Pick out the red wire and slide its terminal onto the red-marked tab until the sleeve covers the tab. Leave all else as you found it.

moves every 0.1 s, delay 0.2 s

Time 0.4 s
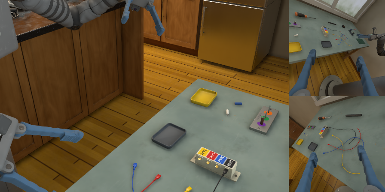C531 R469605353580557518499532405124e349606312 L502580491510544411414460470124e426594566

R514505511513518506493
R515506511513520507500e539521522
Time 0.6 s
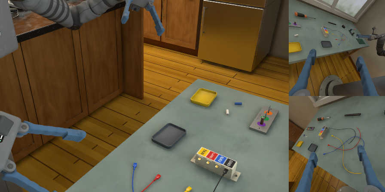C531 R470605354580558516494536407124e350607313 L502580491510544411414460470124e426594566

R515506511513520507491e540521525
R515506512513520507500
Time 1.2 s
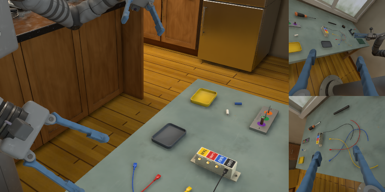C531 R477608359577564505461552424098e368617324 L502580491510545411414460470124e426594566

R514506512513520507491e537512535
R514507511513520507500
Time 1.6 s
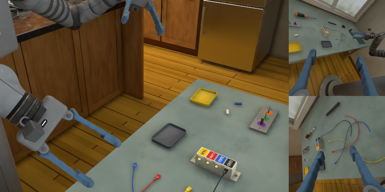C531 R482610363572569499443559443080e379621333 L502580491510545411414460470124e426594566

R514508512514520507490
R514508512513520507500
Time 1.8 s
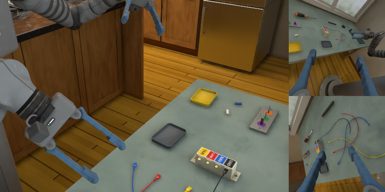C531 R484611365569572496435561455071e384622339 L502580491510545411414460470124e426594566

R514508512513520507491e527505543
R514508512513520506500
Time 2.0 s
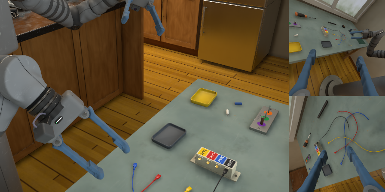C531 R486612367566575495428561467061e389623344 L502580491510545411414460470124e426594566

R513509512514520506491
R513510512514520506500
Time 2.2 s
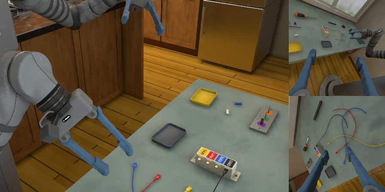C531 R489614369562578493423560480052e394624351 L502580491510545411414460470124e426594566

R513510512514520507490
R513510512513520507500
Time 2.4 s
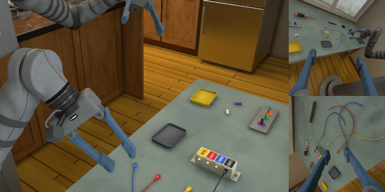C531 R491615370559580493419559493043e398625358 L502580491510545411414460470124e426594566

R513510512513520507494
R512511511513520507500
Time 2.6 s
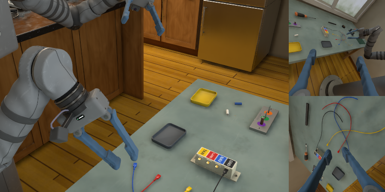C531 R493617372555583493417555506032e401624364 L502580491510545411414460470124e426594566

R512511512513520507500
R512512511513520506500
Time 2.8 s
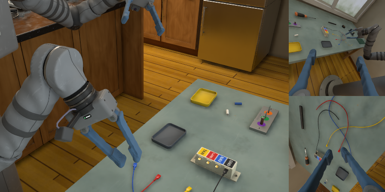C531 R495618374551586493416551519026e404624371 L502580491510545411414460470124e426594566

R512512511513520506500e514491525
R511513511514520506500e513491515
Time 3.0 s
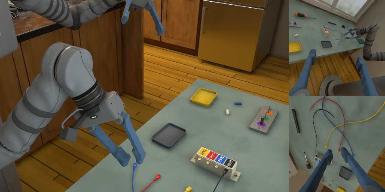C531 R497620376547588495417546532026e407622377 L502580491510545411414460470124e426594566

R511513511514520506500e512492507
R508511509511517505500e509494501
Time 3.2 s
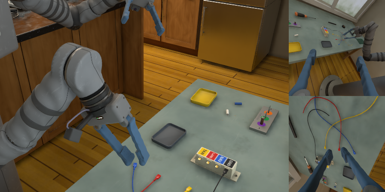C531 R499622378543590496420540544026e409621381 L502580491510545411414460470124e426594566

R505507505
hold
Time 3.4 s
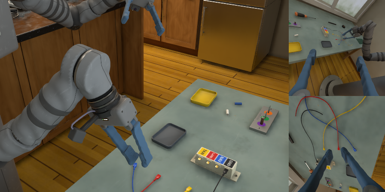C531 R501624379540592499424534556026e411620383 L502580491510545411414460470124e426594566

hold
hold
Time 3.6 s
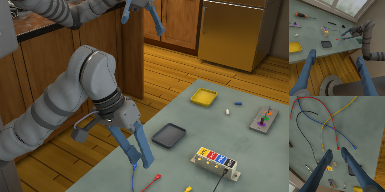C531 R501625380538592499427530562026e412619383 L502580491510544411414460470124e426594566

R501501500501500501495
R505505500500500506500e511492501
R509511501500500512491e522483502
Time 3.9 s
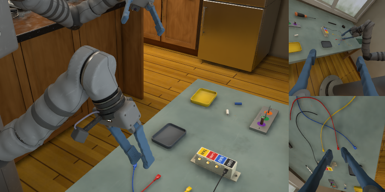C531 R501626380538592499428530562026e412619383 L502580491510544411414460470124e426594566

R511515501499501517500e529476504
R511517501500501520500e532472503
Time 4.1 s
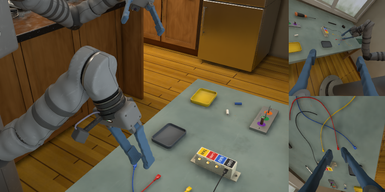C531 R502626380537593500427529562026e413618383 L502580491510544411414460470124e426594566

R510518501500501520500e531471501
R509519501499501520500e529471499
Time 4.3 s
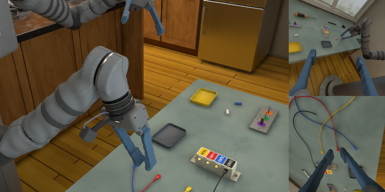C531 R504628380528596500425523562017e417615383 L502580491510544411414460470124e426594566

R506519501499501517500
R504519501499501514500
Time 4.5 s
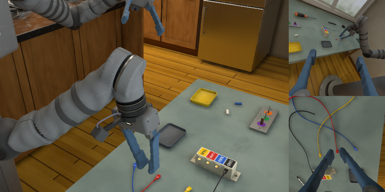C531 R505631381517599499423514563017e423610384 L502580491510545411414460470124e426594566

R502517500500500509500
R501515500500500505500
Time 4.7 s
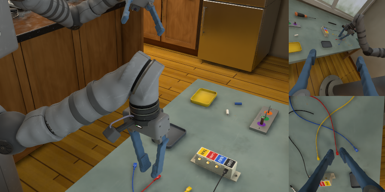C531 R507634381506600499423506563017e427606384 L502580491510545411414460470124e426594566

R500513500
R500512500
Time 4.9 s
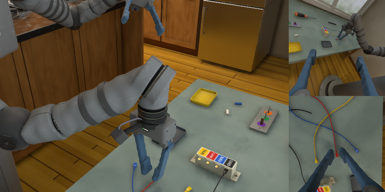C531 R507637381500600498423501563017e429603383 L502580491510545411414460470124e426594566

R500509500
hold
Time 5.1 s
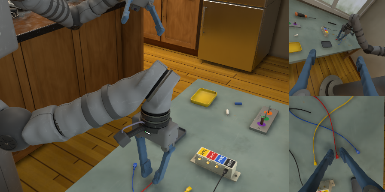C531 R507639381498600499423499563017e430602381 L502580491510544411414460470124e426594566

hold
R500501500500500500483
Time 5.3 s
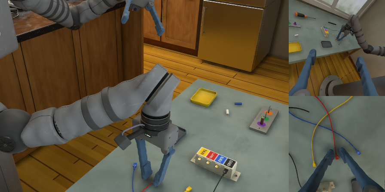C531 R507641381498600498423499563017e429603380 L502580491510544411414460470124e426594566

hold
hold
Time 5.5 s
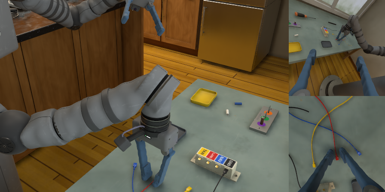C531 R507642381498600499423499563017e429603380 L502580491510544411414460470124e426594566

hold
hold
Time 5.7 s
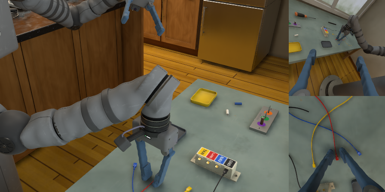C531 R507642381498600499423499563016e429603380 L502580491510544411414460470124e426594566

hold
hold
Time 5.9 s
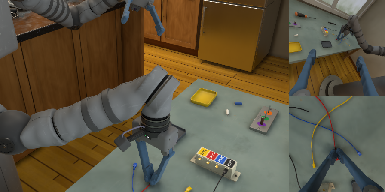C531 R507642381498600499423499563000e429603380 L502580491510544411414460470124e426594566

hold
R500500500500500500517
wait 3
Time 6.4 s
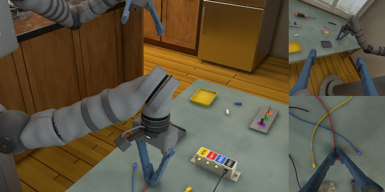C531 R507642381498600499423499563000e429603380 L502580491510544411414460470124e426594566

hold
hold
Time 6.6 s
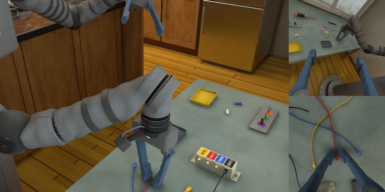C531 R507642381498600499423499563017e429603380 L502580491510544411414460470124e426594566

R502500501
R505501504501500499500
R507503505
R506505504
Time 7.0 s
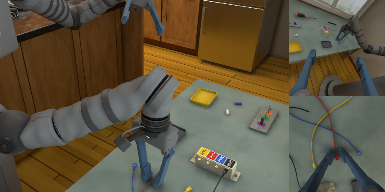C531 R507642381498600499423499563017e429603380 L502580491510544411414460470124e426594566

R503506502501500499500
hold
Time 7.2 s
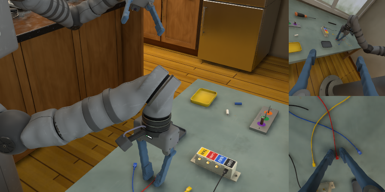C531 R508642382498600499423499563017e430603379 L502580491510544411414460470124e426594566

hold
R501505501500500500492
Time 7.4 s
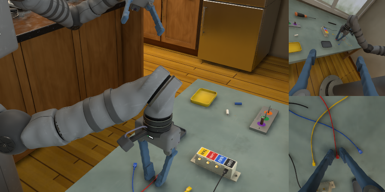C531 R509643382499600499423500563016e430602379 L502580491510544411414460470124e426594566

R501504501500500500492
R501504501500500500492
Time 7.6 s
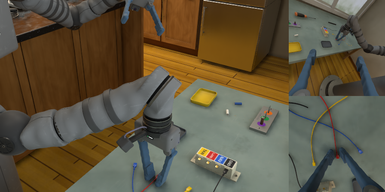C531 R509643382499600500423500563016e430602378 L502580491510544411414460470124e426594566

R500504500500500500493
hold
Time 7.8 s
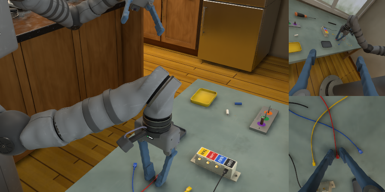C531 R509643382500600500423500563014e430602378 L502580491510544411414460470124e426594566

hold
hold
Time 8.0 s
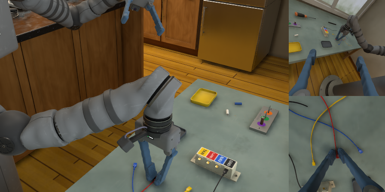C531 R509643382500600500423500563008e430602378 L502580491510544411414460470124e426594566

hold
hold
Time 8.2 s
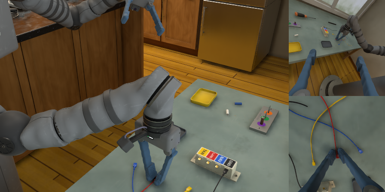C531 R509643382500600500423500563008e430603378 L502580491510544411414460470124e426594566

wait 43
R502492499501500500500
R506481498502499499500e506492495
R519470496504498496500e514481484
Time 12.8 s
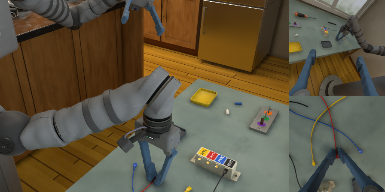C531 R509643382500600500423500563007e430603378 L502580491510544411414460470124e426594566

R533467494505497494500e520470476
R547476491507496493500
